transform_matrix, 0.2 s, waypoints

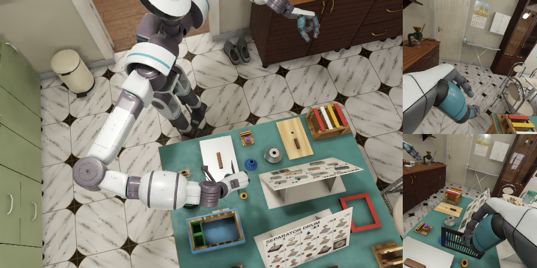R 478 -462 311, -9 33 -94, 87 48 9, 0, tips 31 47 152, 31 65 153, 8 43 95. L 621 372 344, 51 -49 -71, -71 -70 -3, 6, tips 29 -36 154, 30 -81 155, 7 -43 95. Base. Camera 538 -828 1661, -19 35 -92, 94 33 -7
right matrix: -0.485 0.870 -0.085 0.478 0.812 0.484 0.326 -0.462 0.325 0.089 -0.942 0.311; gripper: 0.000; thumb: 0.031 0.047 0.152; index: 0.031 0.065 0.153; middle: 0.008 0.043 0.095
left matrix: 0.487 -0.711 0.507 0.621 -0.518 -0.703 -0.487 0.372 0.703 -0.025 -0.711 0.344; gripper: 0.006; thumb: 0.029 -0.036 0.154; index: 0.030 -0.081 0.155; middle: 0.007 -0.043 0.095
base: 0.000 0.000 0.000

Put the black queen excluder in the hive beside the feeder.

right matrix: -0.483 0.870 -0.096 0.458 0.812 0.487 0.323 -0.517 0.328 0.078 -0.942 0.300; thumb: 0.033 0.065 0.145; index: 0.029 0.049 0.145
left matrix: 0.491 -0.710 0.504 0.621 -0.518 -0.704 -0.487 0.371 0.700 -0.022 -0.713 0.340; thumb: 0.030 -0.036 0.154; middle: 0.007 -0.043 0.096
